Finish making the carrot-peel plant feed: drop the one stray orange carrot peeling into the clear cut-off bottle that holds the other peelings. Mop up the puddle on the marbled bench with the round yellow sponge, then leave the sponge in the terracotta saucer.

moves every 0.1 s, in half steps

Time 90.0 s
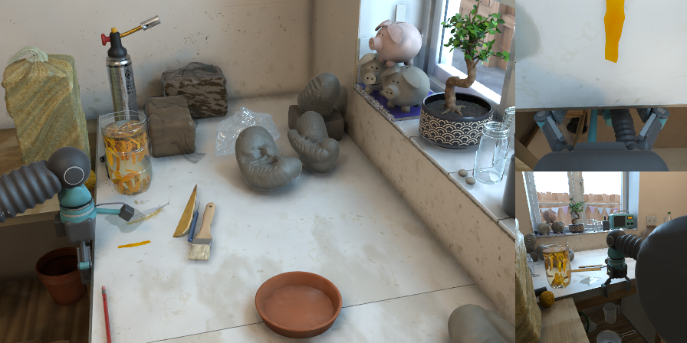C528 R408681489500600500522500402096e328654444

R500500500500500500460
R498480499502500496460
R493450497503500493460
R491420496506500487460
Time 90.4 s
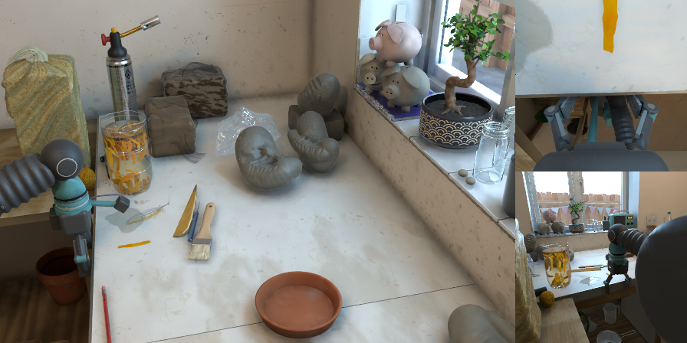C528 R407675489504600502522501402072e328654443

R493402497505500485460
R513402500506498483467
R545416503505498480500
R578446508504498482500
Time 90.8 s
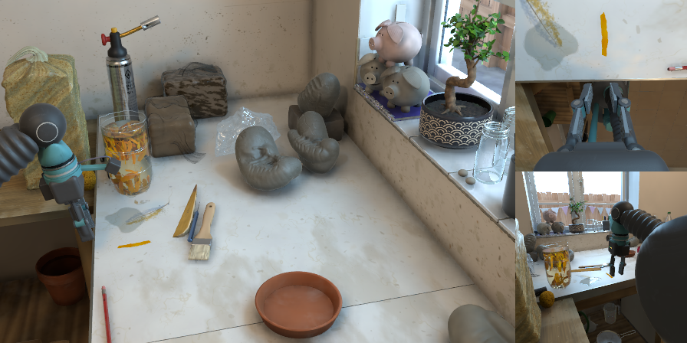C528 R410657489515599505523502403030e332653446

R600476514502500486500
R601498515501500489500
R584504513500498491500
R557502509499498493500
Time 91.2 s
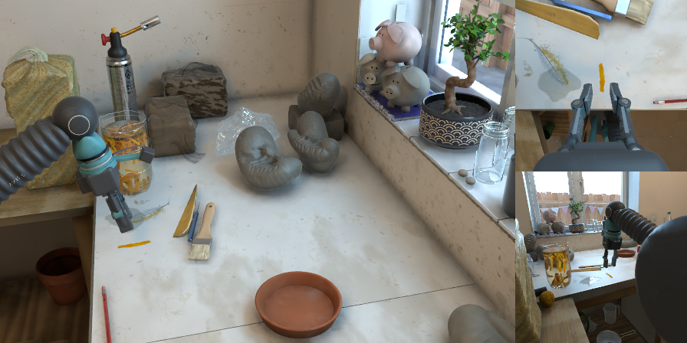C528 R431654492523597507524501403030e345653453

R533502505
R515500501
R504500500501500498500
hold
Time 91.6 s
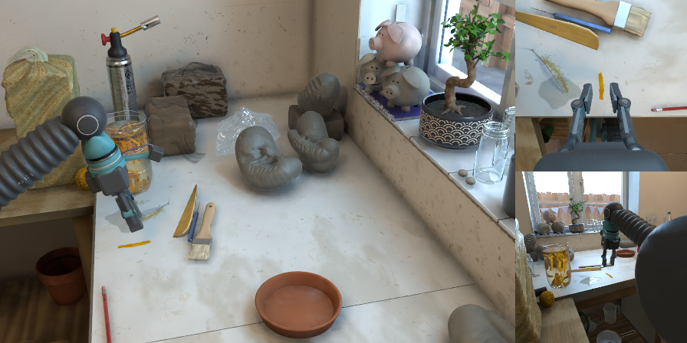C528 R434654492525597507524500403030e348653454

hold
hold
R500526500
R500550500
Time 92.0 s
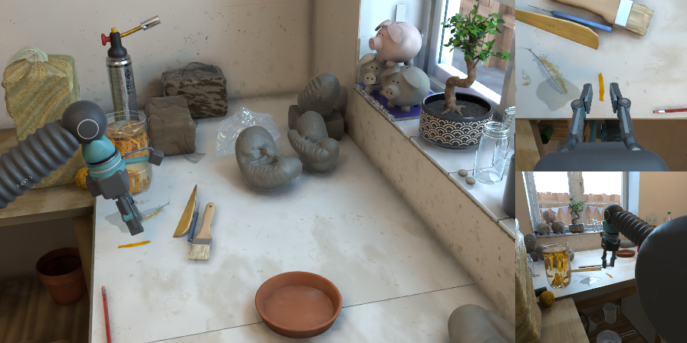C528 R434658492525597506524500403030e346653454

R500554500
R500546500
R500532500
R500520500
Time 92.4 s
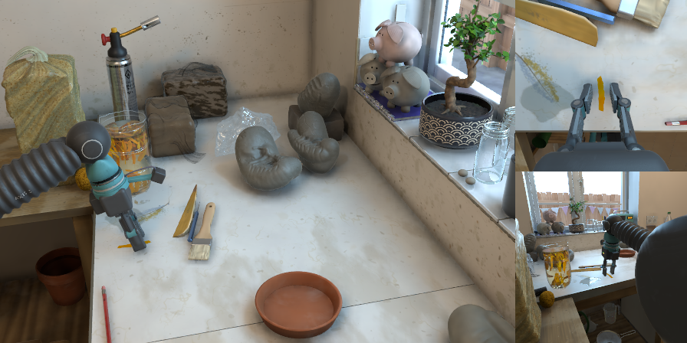C528 R434666492525597507524500403030e341652451

R500508500
hold
hold
R500506500
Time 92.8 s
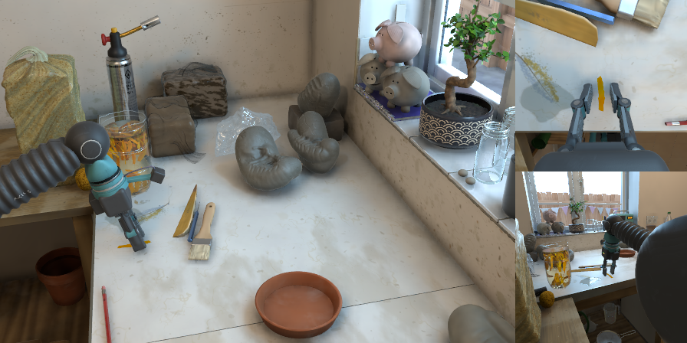C528 R434666492526596507524500403030e341652451

R500504500499500502490
R500504500500500500490
R500504500500500500490
hold
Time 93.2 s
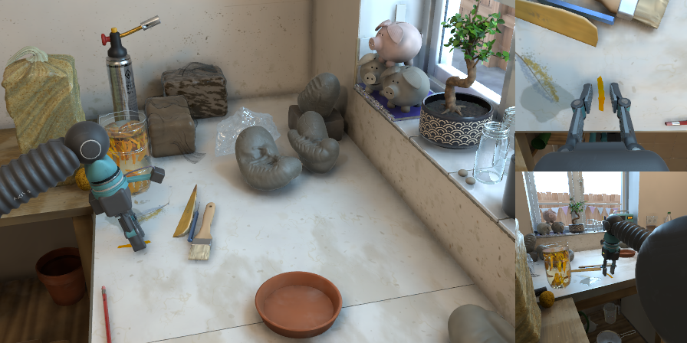C528 R434666492526596506524500403030e341652451

hold
hold
hold
hold
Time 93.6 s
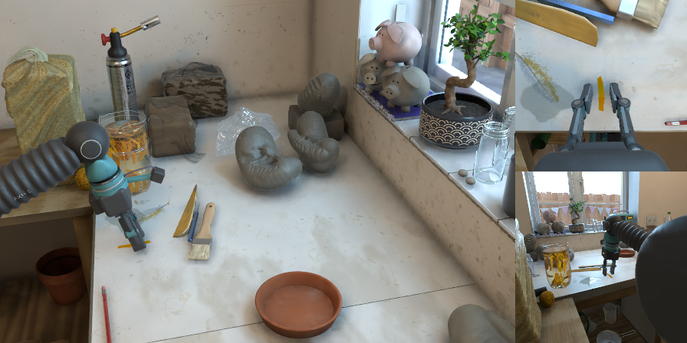C528 R434666492525596506524500403024e341652451

hold
R502504501500500500489
hold
hold
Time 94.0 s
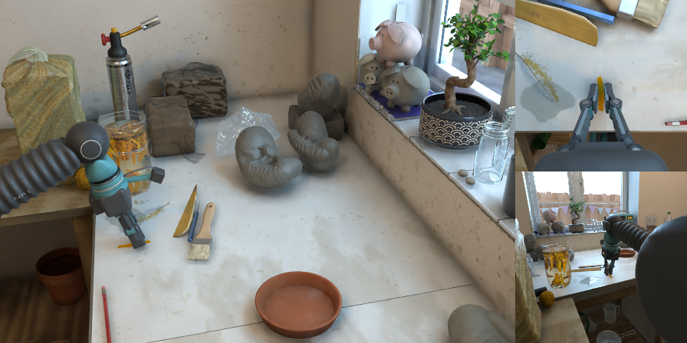C528 R434666492526596506524500403009e341652451

R501500498
R501490498
R500476500
R500454500
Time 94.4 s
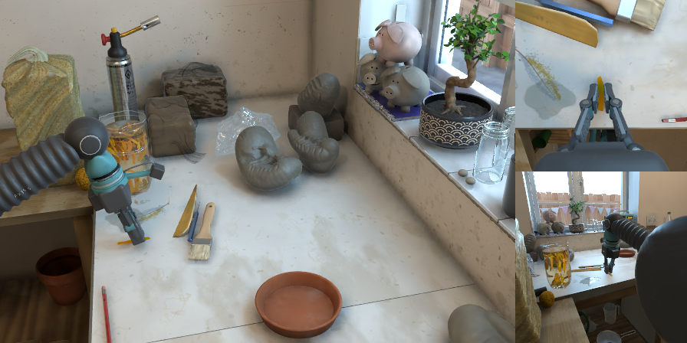C528 R434663492525596506524500403009e342652451

R500444500
R500460500
hold
hold
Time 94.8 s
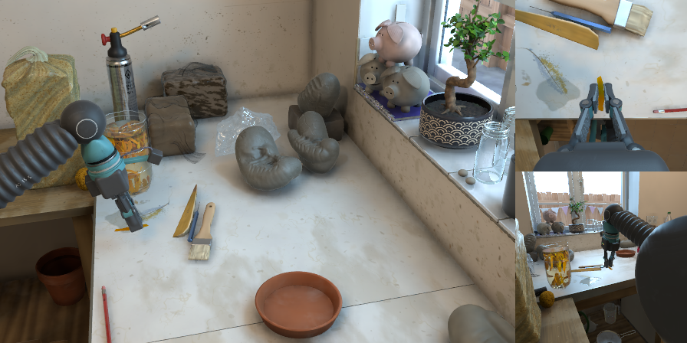C528 R434656492526596506524500403009e346653453

hold
R495478520504494495500
R488454543508486488500
R483438560511480481500
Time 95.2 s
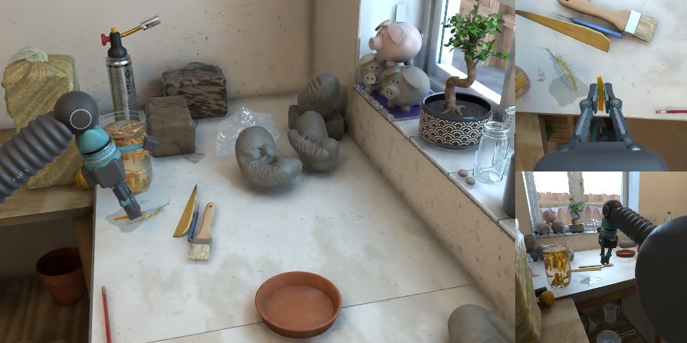C528 R432650498530595511531502405009e347653454

R480430570515476478500
R478426574516474476500
R480426575516474476500
R479426572516476476500
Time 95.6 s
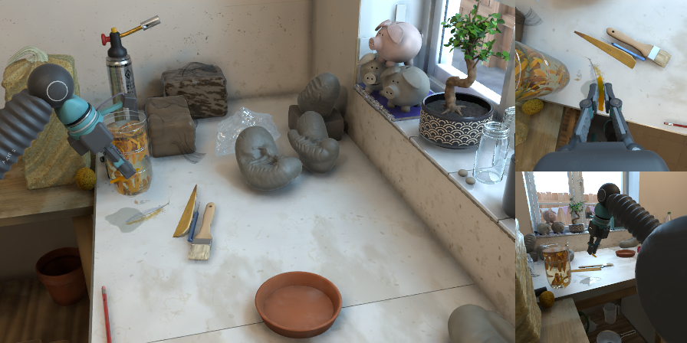C528 R428636512541588525546504411009e349653456

R480426575517476479500
R478426574517474479500
R480430575516474476500
R478430574516476476500
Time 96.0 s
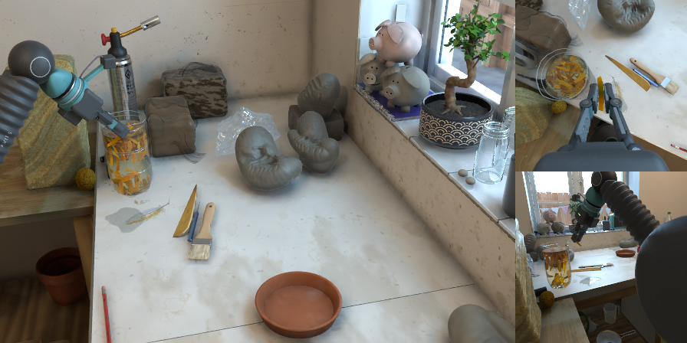C528 R423619529549575544563504423009e354654463

R480436575516476476500
R481454573515474478500
R482474567514476480500
R491506551511484485500
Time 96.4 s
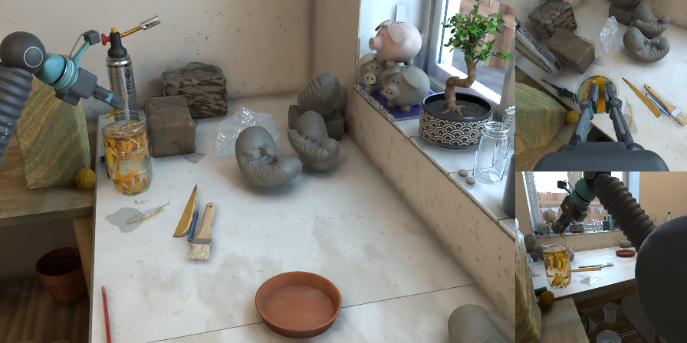C528 R419611544550563559576501435009e356655469

R498532532507492490500
R501544516504496495500
R503546508503498499524
R504530502
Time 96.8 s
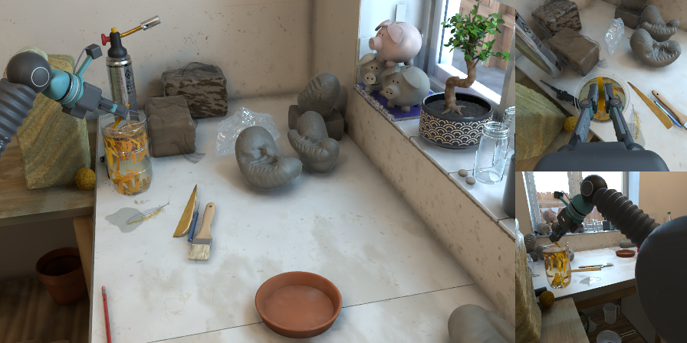C528 R420620547551560562577500437009e347653459

hold
hold
hold
hold
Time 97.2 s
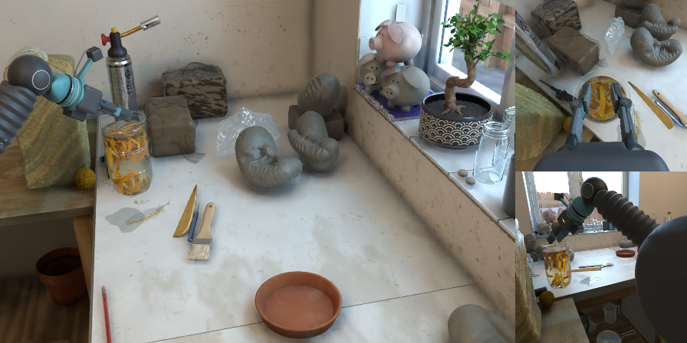C528 R420620547551560562577500437034e346653457

hold
hold
hold
hold
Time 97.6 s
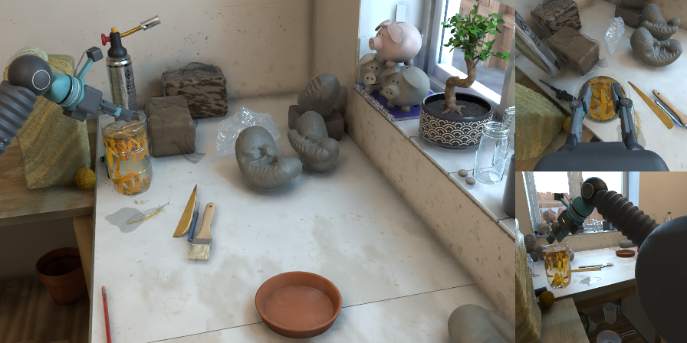C528 R420620547551560562577500437033e346653458

hold
hold
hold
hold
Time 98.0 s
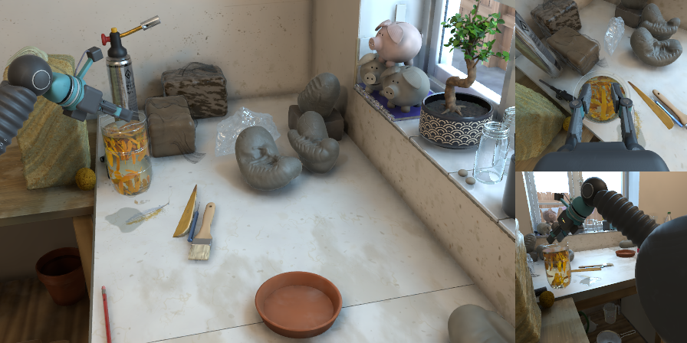C528 R420620547551560562577500437033e346653458

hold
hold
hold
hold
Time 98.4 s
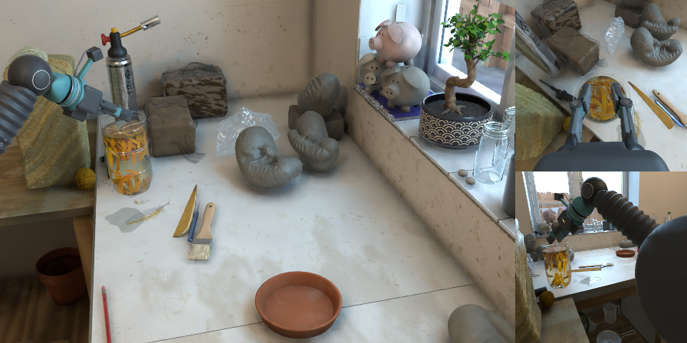C528 R420620547551560562577500437033e346653458

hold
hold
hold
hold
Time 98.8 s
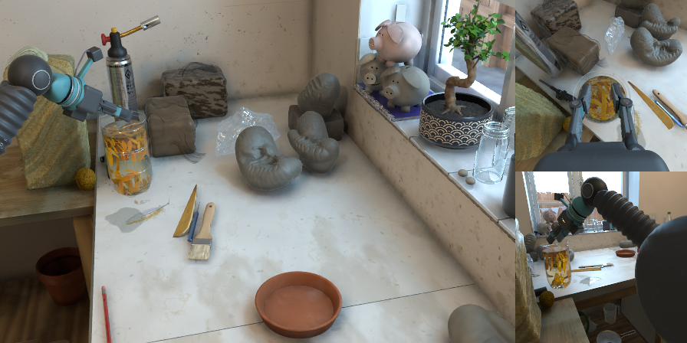C528 R420620547551560562577500437033e346653458

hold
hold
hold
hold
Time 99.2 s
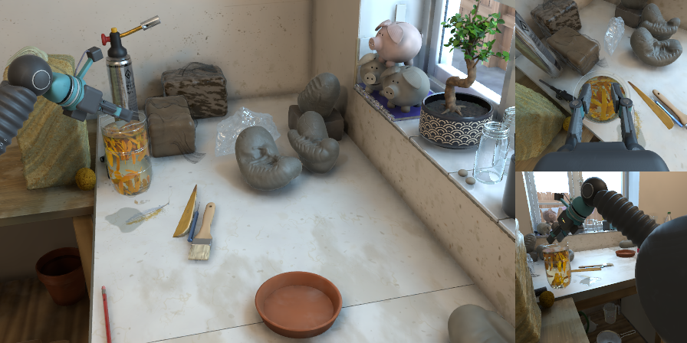C528 R420620547551560562577500437033e346653458

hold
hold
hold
R484480482498498499500
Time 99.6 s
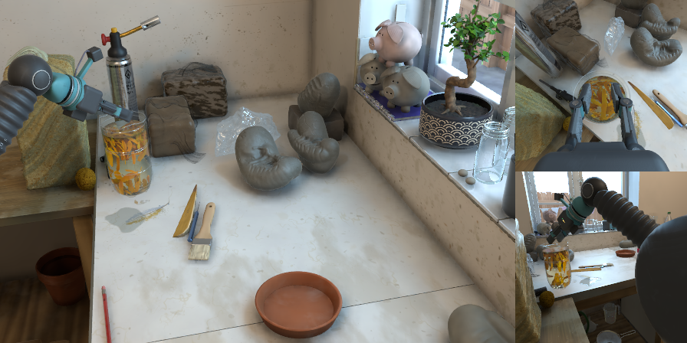C528 R420620547551560562577500437033e346653458

R467464462497496501529
R449478449492488503500
R442512450485478504500
R440536454481470507500
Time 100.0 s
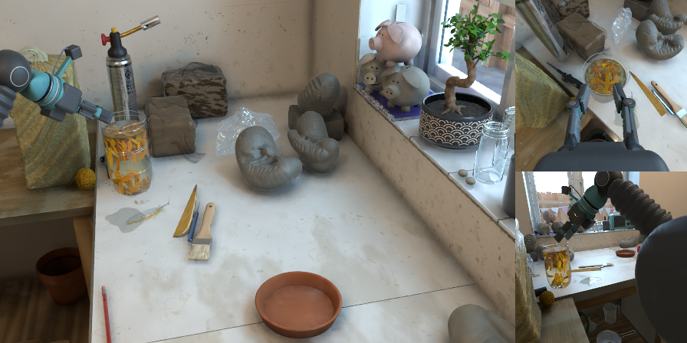C528 R409618537542565563584497446047e343652453

R445550463481470507500
R453556478480470506500
R457554488480468506500
R464556505479468508500
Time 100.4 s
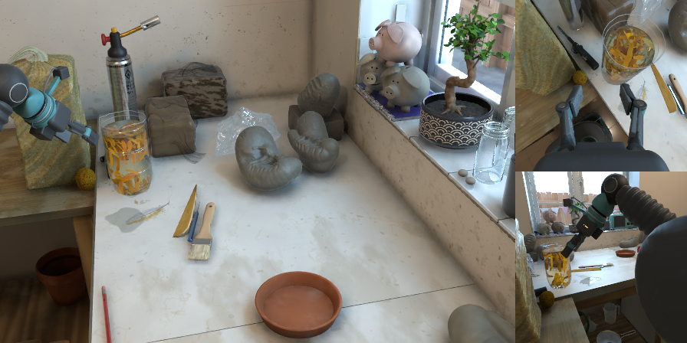C528 R399630533525576560594495467062e337653447

R468556516479470508500
R474556527479470508500
R478554536481470507500
R482556547481470507500
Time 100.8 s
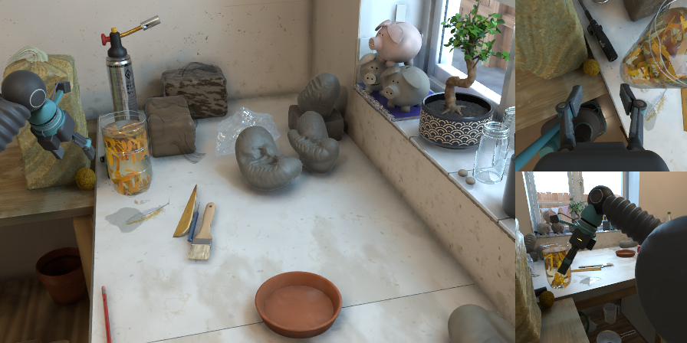C528 R393641539509585553599496489062e340652449

R484554552481470507500
R489546548484474506500
R492534536487480505500
R496520522492488503500
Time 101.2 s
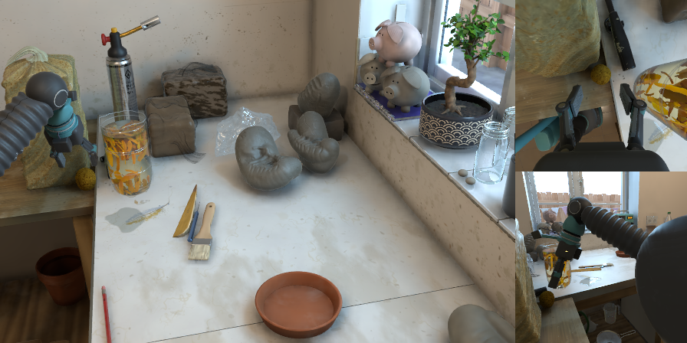C528 R391650548498590543600500506062e346653458

R498512513495494502500
R500504504
R499502502500498500500
hold
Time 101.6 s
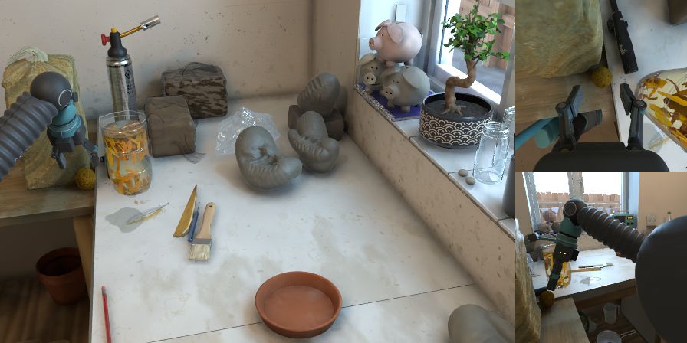C528 R391651550496591542600500509062e347653460

hold
hold
hold
hold
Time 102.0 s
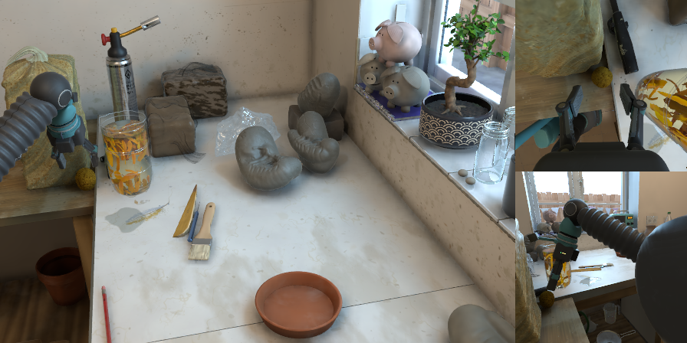C528 R391651550496591542600500509062e347653460

hold
hold
R500520509
R498540519
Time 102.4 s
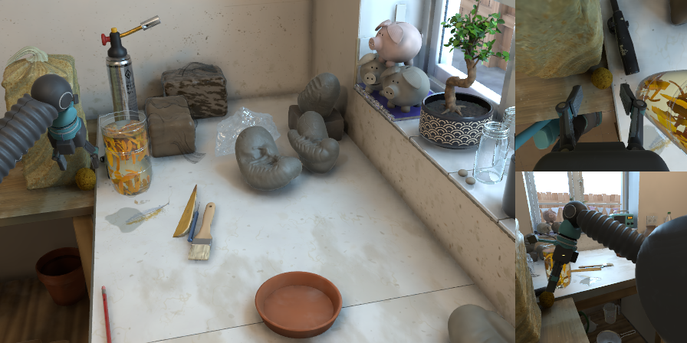C528 R391654551496591542600500508062e347653459

R498548523
R496546522
R497544521
R499536517
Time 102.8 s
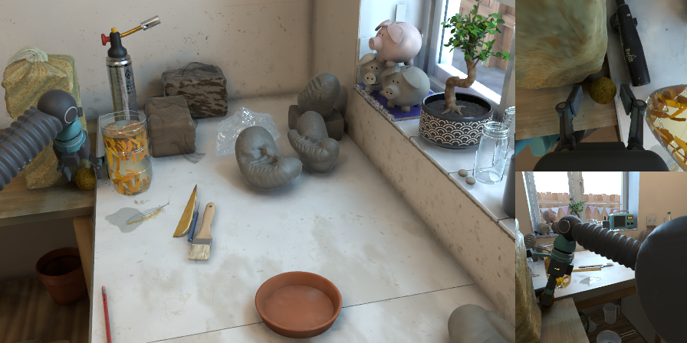C528 R390663555496591542600500509062e345653458

R500520509
hold
hold
R500500500500500500467
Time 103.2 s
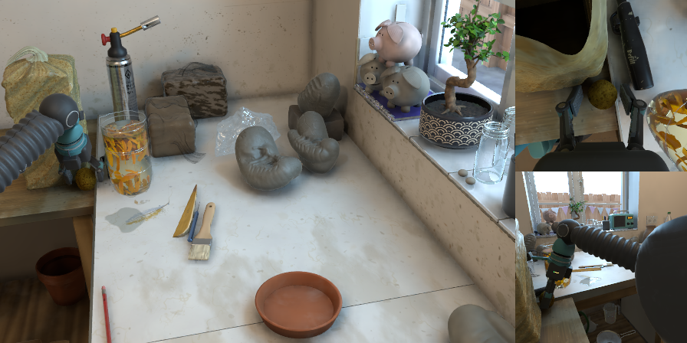C528 R390665556496591542600500509062e345653457

hold
hold
hold
hold
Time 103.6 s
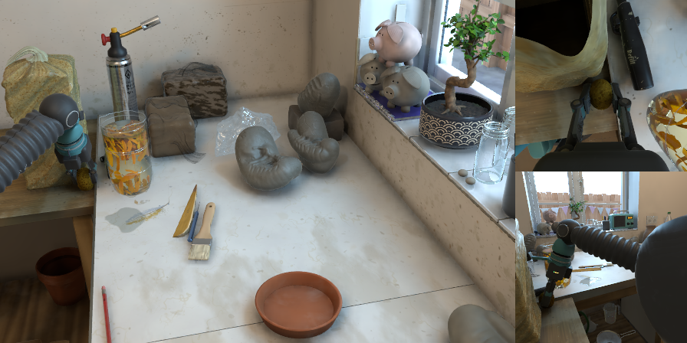C528 R390666556497591542600500508030e345653457

hold
R499496497
R501480489
R502460477
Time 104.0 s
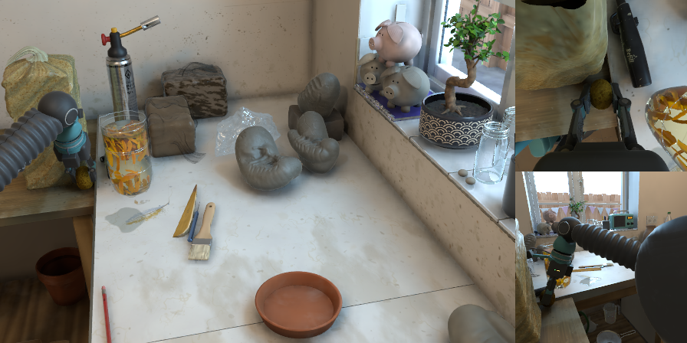C528 R390663555496591542600500509030e345653458

R504446469
R504442469
R502462481
hold
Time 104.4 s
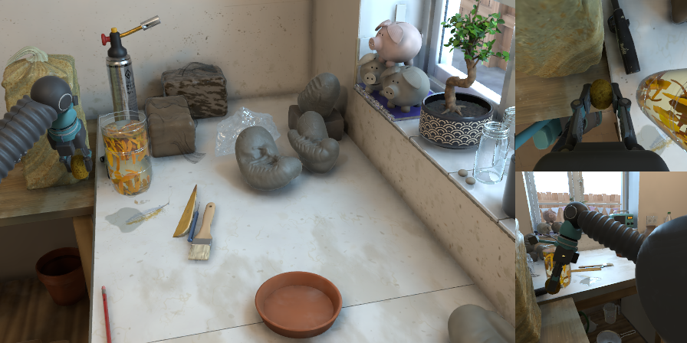C528 R391653550497591542600500508030e346653458

R500500500
hold
hold
hold
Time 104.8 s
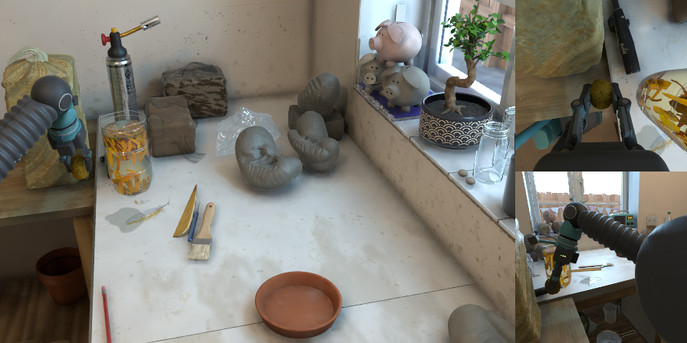C528 R391653550496591542600500508030e346653459

hold
hold
hold
hold
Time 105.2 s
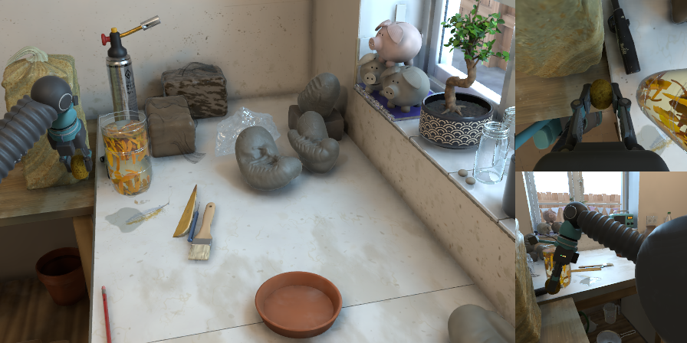C528 R391654550496591542600500508030e346653459

hold
hold
R506502469
R514502438
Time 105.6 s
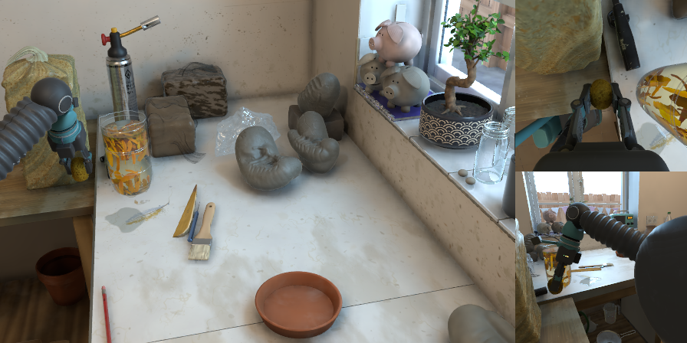C528 R391654548496591542600500509030e346653457

R522500411
R530504404
R540504402
R549506406
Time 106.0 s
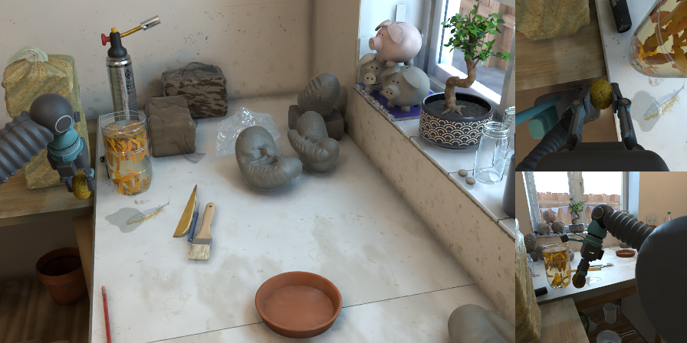C528 R397654528496590543600500509030e338653449

R561506414
R570506422
R570512436
R560522449
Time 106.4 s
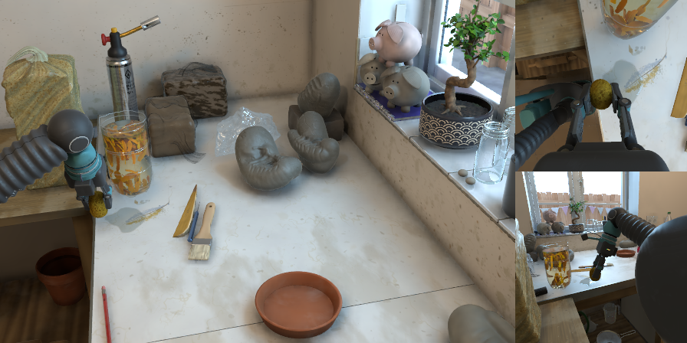C528 R412657510496590543600500509030e338652450

R539536470
R518542491
R489528524
R472510551
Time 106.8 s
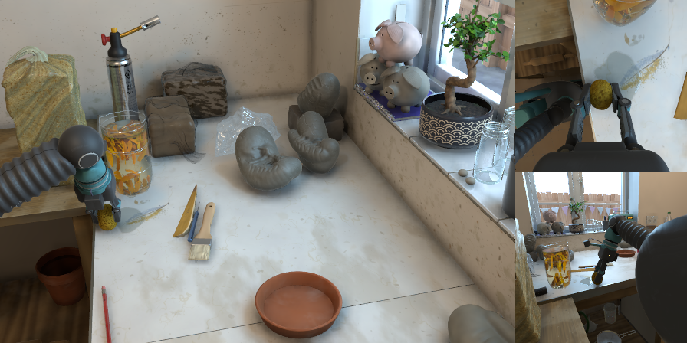C528 R415663510496590542600500508030e338653450

R477502569
R497502572
R524502562
R542500542
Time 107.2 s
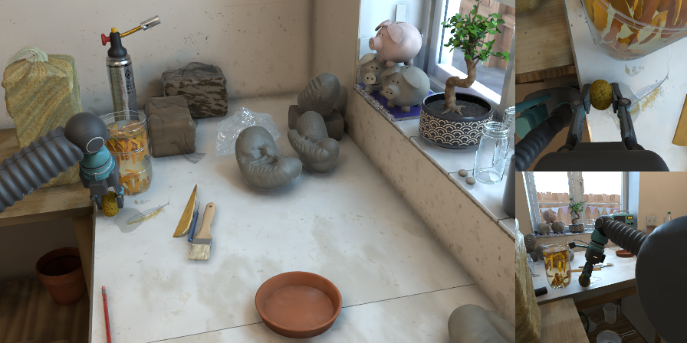C528 R413663523497591542600500509030e343652452

R539500512
R524500482
R507500452
R499500431
